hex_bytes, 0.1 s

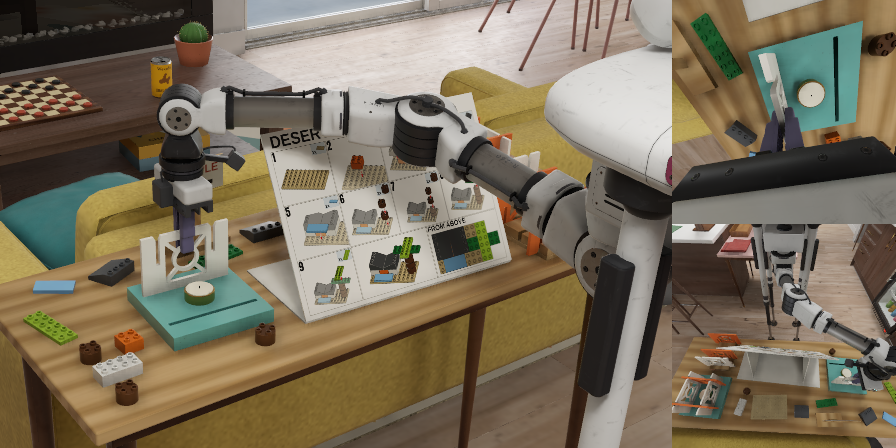R -206 832 1560, 0 100 1, 54 0 -84, 5. Camera 933, 2 45 89, 100 -4 0

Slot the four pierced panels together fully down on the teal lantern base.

7FD8017F38087FF801B95
